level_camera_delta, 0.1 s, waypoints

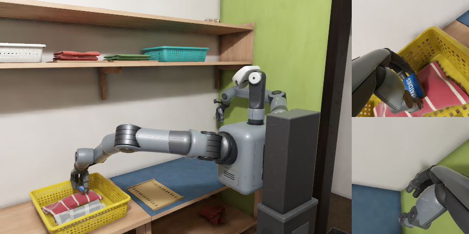R 311 388 1759, 0 100 0, -14 0 99, 45, tips 17 16 124, 26 78 124, 6 78 125, -15 78 121. L -472 587 1157, 0 100 -1, 65 -1 -76, 49, tips 16 -12 124, 26 -77 125, 6 -78 124, -15 -71 121. Base. Camera 663, 0 20 98, 100 2 0

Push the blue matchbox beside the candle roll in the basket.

R500501500500501500501t500500500i501501500m500500500r500500500 L500505499500500500485t500493499i500505499m500503499r500500500 B500500501
